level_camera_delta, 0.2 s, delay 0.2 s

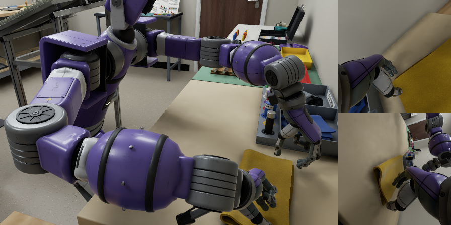R 195 418 387, 66 74 -11, 17 0 99, 51, tips 15 13 124, 23 80 125, 6 80 125, -10 40 66. L 313 419 585, -21 97 12, -86 -24 45, 43, tips 15 -18 124, 23 -76 125, 7 -76 126, -10 -40 66. Base. Camera 455, 0 45 89, 100 0 0

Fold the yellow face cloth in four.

R497496495500500500499t500500500i500500500m500500501r500500500 L499494500500504499496t500495499i500501500m500502500r500500500
